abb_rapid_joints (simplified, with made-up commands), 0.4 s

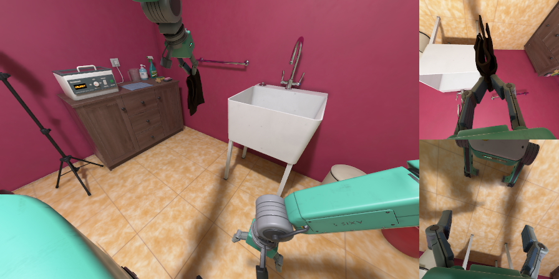R joints 103 -3 52 110 91 50 -72, 328 9 642, 0 0 -100, 0 100 0, 116. L joints 168 3 -12 99 -3 -28 3, 585 414 1096, 63 15 -77, -23 97 1, 7. Torso joints 161. Base. Head 32 34. Camera 118 45 1182, 70 43 -57, 52 -85 0
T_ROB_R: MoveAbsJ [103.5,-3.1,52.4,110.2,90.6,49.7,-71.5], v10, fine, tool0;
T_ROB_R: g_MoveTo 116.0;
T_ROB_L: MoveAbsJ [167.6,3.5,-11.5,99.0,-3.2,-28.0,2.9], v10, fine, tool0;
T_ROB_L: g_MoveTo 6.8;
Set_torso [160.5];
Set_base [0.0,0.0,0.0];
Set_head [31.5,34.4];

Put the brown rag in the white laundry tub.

T_ROB_R: MoveAbsJ [103.5,-3.3,52.4,110.0,90.8,49.8,-71.6], v200, fine, tool0;
T_ROB_L: MoveAbsJ [167.7,3.8,-11.5,99.0,-3.2,-27.9,2.7], v200, fine, tool0;
T_ROB_L: g_MoveTo 6.0;
Set_base [-12.3,-42.3,-3.3];
